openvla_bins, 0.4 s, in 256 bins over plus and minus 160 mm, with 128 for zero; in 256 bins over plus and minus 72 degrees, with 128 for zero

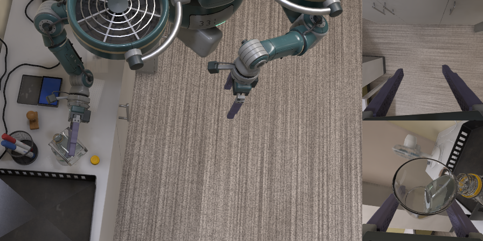R -329 97 1661, -12 98 -16, -28 13 95, 74. L 133 -55 1530, -17 45 88, -5 -89 45, 80. Camera 1844, 6 -35 -94

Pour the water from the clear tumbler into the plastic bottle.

128 127 126 125 130 127 217 128 128 128 128 128 128 255
